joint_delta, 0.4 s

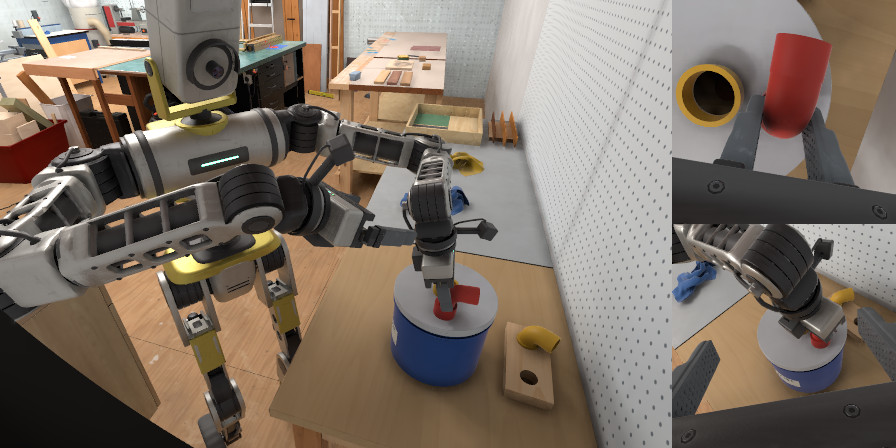R joints 94 23 -77 90 -57 48 -32, 445 115 437, -3 89 -46, 100 3 1, 110. L joints 73 49 -70 103 -115 100 88, 485 264 224, 20 19 -96, 64 -77 -1, 31. Torso joints 460. Base. Camera 789 -189 732, -69 46 -56, 56 83 -1

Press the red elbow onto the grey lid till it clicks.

R501498501497501502500500 L500500499498498498499469 B500500500
